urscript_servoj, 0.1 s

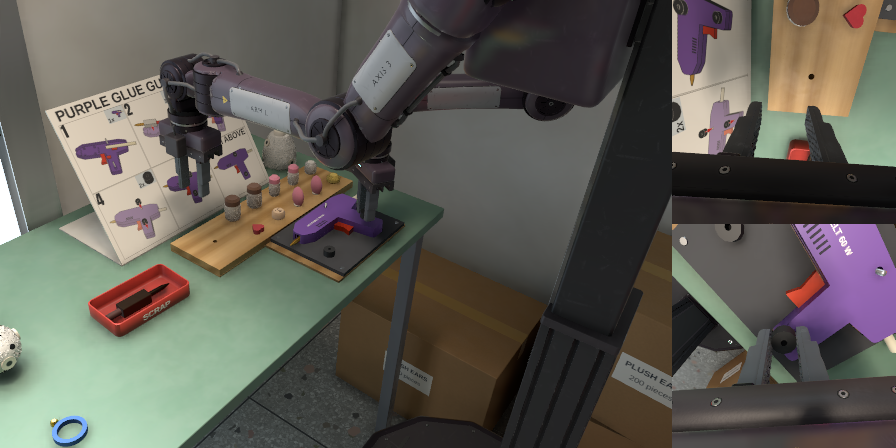R joints 3 11 -30 90 -73 -79 -136, 340 -65 72, 0 0 -100, 85 -53 0, 22. L joints 28 -4 -7 60 5 -88 93, 589 154 132, 0 0 -100, -100 0 0, 40. Torso joints 926. Base. Camera -154 832 705, 44 -71 -55, -82 -56 6
servoj([0.0503, 0.1840, -0.5149, 1.5624, -1.2745, -1.3800, -2.3728]) # right
rq_move(205) # right
servoj([0.4938, -0.0724, -0.1307, 1.0447, 0.0933, -1.5440, 1.6241]) # left
rq_move(162) # left
set_torso([0.926])
set_base([0.000, 0.000, 0.0000])

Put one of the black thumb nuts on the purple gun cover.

servoj([0.1555, 0.2824, -0.6280, 1.5463, -1.3791, -1.2487, -2.6347]) # right
rq_move(228) # right
servoj([0.4969, -0.0729, -0.1304, 1.0381, 0.0931, -1.5410, 1.6243]) # left
set_base([0.000, 0.000, -0.0002])
